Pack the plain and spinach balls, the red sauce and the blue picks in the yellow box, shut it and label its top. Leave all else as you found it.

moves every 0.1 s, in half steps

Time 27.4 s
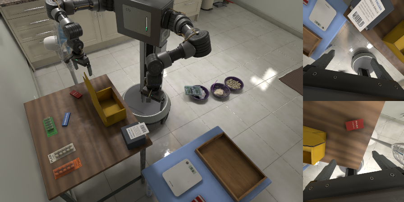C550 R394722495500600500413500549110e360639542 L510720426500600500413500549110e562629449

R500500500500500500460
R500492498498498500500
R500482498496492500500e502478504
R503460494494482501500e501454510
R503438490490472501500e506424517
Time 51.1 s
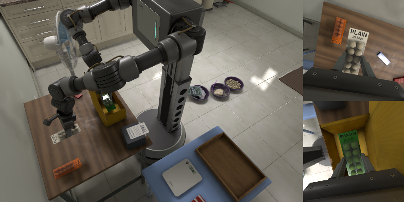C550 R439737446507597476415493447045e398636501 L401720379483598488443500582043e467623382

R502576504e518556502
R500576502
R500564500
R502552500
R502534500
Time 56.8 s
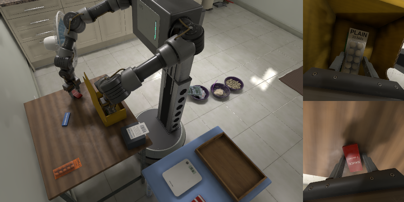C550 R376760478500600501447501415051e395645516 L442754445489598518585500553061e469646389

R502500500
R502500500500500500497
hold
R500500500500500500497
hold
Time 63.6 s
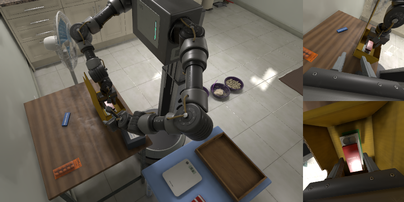C550 R441749446500600501416500446058e411647487 L453710393443564551567500574045e540629338

hold
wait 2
R502486500
R502468502
R504436504
R501412512498502500500e471440507
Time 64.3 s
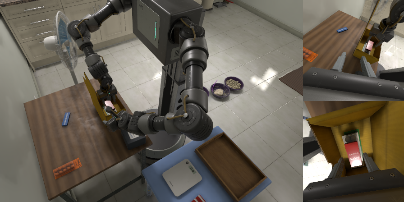C550 R441741447499600500416500446058e409643487 L453710393443564551567500574045e540628338

R484400530496504498500e455426527
R463402556496506498500
R445410576496508498500 L500500502
R436420585494510497500
R434426587493510495500
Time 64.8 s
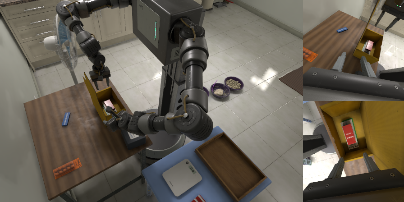C550 R431718462501600495412499452058e395626503 L453710394443564551567500574045e540629338

R432428585493512495500
R425430574492512497500
R413432559490516497500e471444630
R397446525488518497500e481456613
R385462489484522496500e493474584
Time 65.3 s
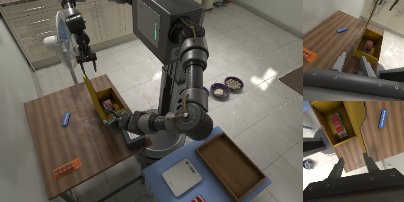C550 R410702475503599486407497464058e385613535 L453710394443564551567500574045e540629338

R380484454484522496500e497498540
R387504431484522498500e500516502
R399530416484522498500e501532474 Le500498500
R413552414484520500500e505548458
R435574416486518500500e509562443
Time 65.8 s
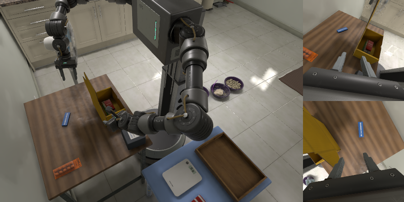C550 R386706461502597474402496480058e385617536 L453710393443564551567500574045e540628338

R453594418488516501500e515574435
R467606422490514501500e522580430
R472608424490512503500e528580429
R480604431492510503500e534576429
R485594440494508501500
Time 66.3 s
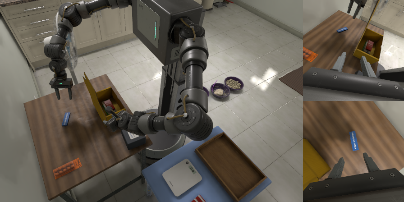C550 R376730442498594466400495492058e391635519 L453710394443564551567500574045e540628338

R491568455494506501500
R495544471496504502500
R500522486
R501508494
hold
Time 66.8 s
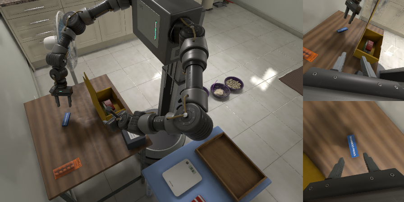C550 R374740436497593464400494495058e396643511 L453710394443564551567500574045e540628338

hold
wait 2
R500512496
R499526490
R500546480
R497558473500498500497
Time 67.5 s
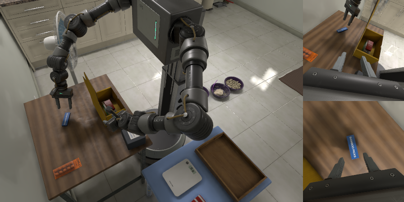C550 R374745434497593464400494495058e399647507 L453710394443564551567500574045e540628338

R499568472
R497564475502500502500
R500552484502502502497e574548430
R499532488e565536445
R497514494500500502497
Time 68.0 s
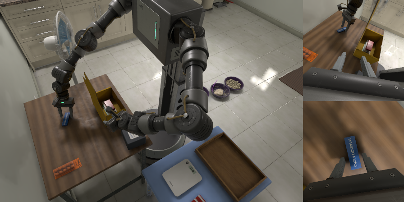C550 R374758429497593464400494494052e415659490 L453710393443564551567500574045e540629338

hold
R498500500500500500497
hold
R500500500500500500497
hold
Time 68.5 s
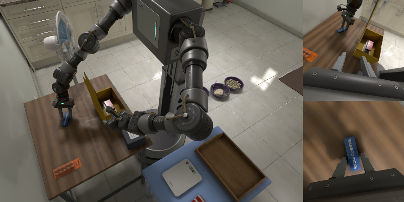C550 R374759428497593464400494494043e418660488 L453710394443564551567500574045e540628338

R500500500500500500497
hold
R500500500500500500497
hold
R500498500500500500497
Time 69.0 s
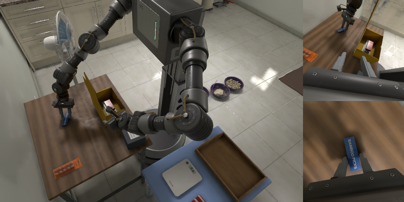C550 R374759428497593464400494494037e419660487 L453710394443564551567500574045e540628338

hold
R500500500498500500497
hold
R500500502500500500497
hold
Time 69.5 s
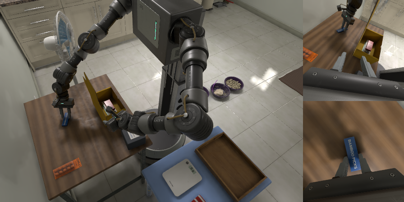C550 R374759428497593464400494494032e418660488 L453710394443564551567500574045e540628338

R500500500500500500497
R500500500500500500497
hold
R500500502500500500497
hold
hold
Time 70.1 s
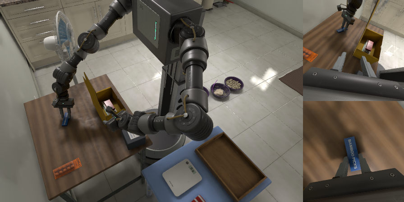C550 R373759428497593464400494494031e418660488 L453710394443564551567500574045e540628338

hold
R501490506
R503476512
R500446522
R502422532
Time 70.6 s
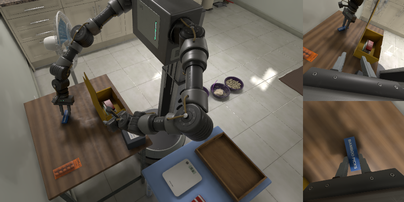C550 R374752431497593464400494494031e408655497 L453710393443564551567500574045e540628338

R503400547500496500500
R508392557500492498500
R506390567500490498500
R506390571500488498500
R508392573500488496500
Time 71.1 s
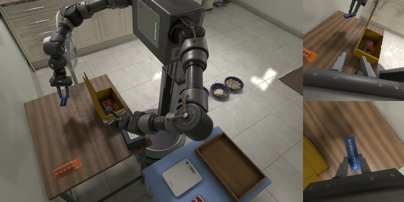C550 R375726446499593463401494487031e390639524 L453710393443564551567500574045e540628338

R508394571500488496500
R508394573502488496500
R510396574502486496500
R519400577500486496500
R531408580500486496500
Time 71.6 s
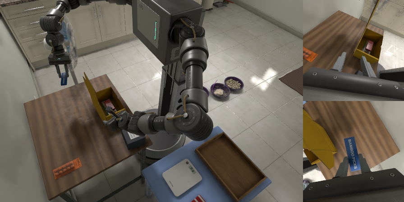C550 R378700464504593464403495476031e386623545 L453710393443564551567500574045e540628338

R553422584502486496500e504452587
R573442587502486496500e507460581
R593470583502486496500e511478578
R606492576502486496500e512496568
R614516561502486496500e512512550 Le498500500
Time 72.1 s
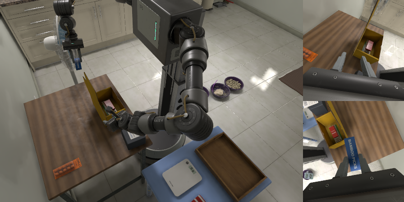C550 R398690483509593465406496465031e388616565 L453710394443564551567500574045e540629338

R616534543500486496500e507522523
R611558515501484494500e500538484
R596576485502484496500e494560447
R578586454502486496500e491568420
R564592435500488498500
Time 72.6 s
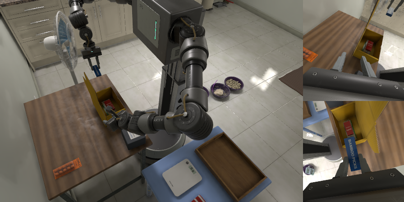C550 R422706481515593468411499454031e388626560 L453710394443564551567500574045e540628338

R553596427500490498500
R551592425500490498500
R551586421500492498500
R550576415500492500500
R549558409
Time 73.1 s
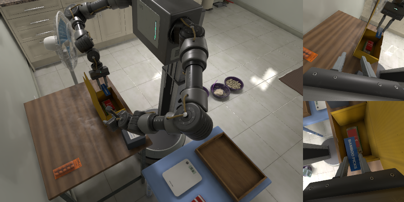C550 R434728461519593470415500447031e391645536 L453710394443564551567500574045e540628338

R542540412
R532522433e522518428
R521514456
R508506481
R503502494
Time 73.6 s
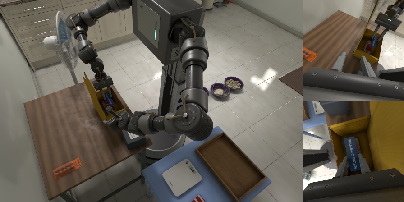C550 R440732449519593470415500447031e396651520 L453710393443564551567500574045e540628338

hold
hold
hold
R500514500
R498530500
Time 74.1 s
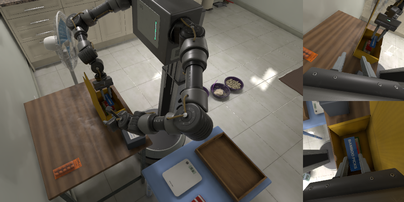C550 R440734449519593470415500447031e396651520 L453710393443564551567500574045e540628338

R498544502
R496548500
R498544502
R500532500500500500519
R500516502
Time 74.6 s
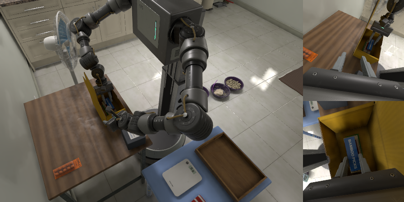C550 R440744449519593470415500447031e399657521 L453710394443564551567500574045e540628338

hold
hold
R500500500
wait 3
R502486500
R502470502500500500497
